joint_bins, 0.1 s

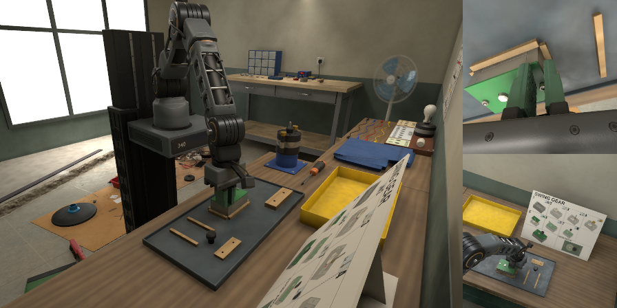R joints 21 46 96 0 38 -14, 516 -172 61, 0 -1 -100, -10 -99 1, 13. Torso joints 535. Base. Camera 932 -618 432, -62 69 -37, 74 67 2

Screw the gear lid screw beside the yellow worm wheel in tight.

128 128 128 128 128 128 4 128 128 128 128
